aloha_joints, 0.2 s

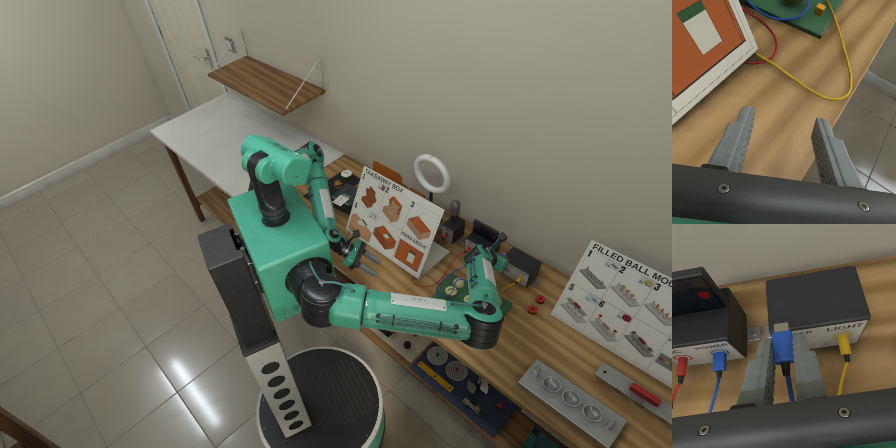R joints 81 36 -107 89 31 -35 -109, 764 -146 962, 72 26 -64, 33 -94 -1, 16. L joints 65 47 -126 136 -25 -55 -89, 375 80 906, 59 -57 -57, -70 -72 0, 49. Torso joints 738. Base. Camera -69 -954 2247, 21 69 -69, 91 -40 -12
[1.136, 0.827, -2.194, 2.367, -0.429, -0.954, -1.553, 0.44, 1.417, 0.628, -1.869, 1.552, 0.544, -0.612, -1.901, 0.14, 0.738, 0.000, 0.000, 0.000]

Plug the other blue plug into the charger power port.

[1.135, 0.827, -2.194, 2.366, -0.430, -0.954, -1.553, 0.44, 1.305, 0.598, -1.850, 1.452, 0.431, -0.550, -1.856, 0.00, 0.738, 0.000, 0.000, 0.000]
